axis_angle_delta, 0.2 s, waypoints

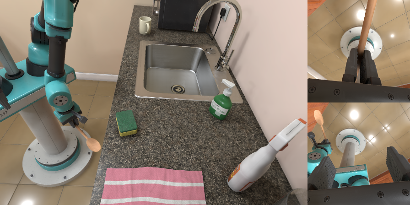R 542 -246 1136, 0 0 -100, 0 -100 0, 94. L 429 0 773, 3 7 -100, -13 -99 -8, 10. Camera 995 -255 1475, -35 61 -71, 82 57 8

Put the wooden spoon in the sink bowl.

right position: 0.0 0.0 0.0; rotation: -0.70 -0.71 -0.13 0.1
left position: -1.1 1.9 6.3; rotation: -0.58 -0.20 -0.79 0.8; gripper: 0.0
